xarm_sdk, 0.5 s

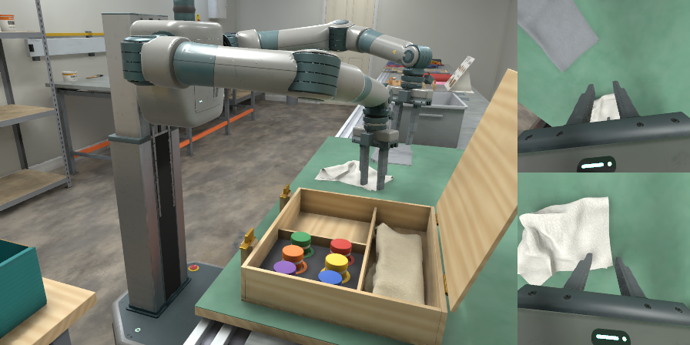R 637 50 17, 6 -4 -100, 83 -56 7, 49. L 706 231 113, -4 -8 -100, 89 -47 0, 40. Base. Camera 681 -1084 447, -32 88 -35, 94 34 1
right.set_servo_cartesian([636.5, 50.3, 16.8, 176.1, -0.1, 56.1])
right.set_gripper_position(326)
left.set_servo_cartesian([705.8, 231.1, 112.9, 179.9, 5.1, 62.3])
left.set_gripper_position(264)
base.move(0.0, 0.0, 0.0)

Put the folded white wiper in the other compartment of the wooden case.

right.set_servo_cartesian([629.1, 52.8, 15.5, 175.9, 0.3, 57.1])
left.set_servo_cartesian([705.9, 231.1, 112.8, 179.8, 5.1, 62.2])
